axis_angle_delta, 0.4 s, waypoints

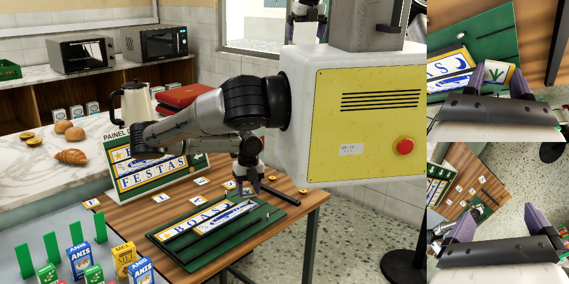R 507 -60 544, 20 0 -98, 0 -100 0, 94. L 349 159 60, 0 0 -100, 13 -99 0, 49. Base. Camera -724 388 697, 92 -10 -39, -12 -99 -2

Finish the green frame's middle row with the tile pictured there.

right position: 0.0 0.0 0.0
left position: 0.7 -5.0 -2.0; rotation: 0.00 -0.02 1.00 25.7; gripper: 4.0
base: 0.0 0.0 0.0
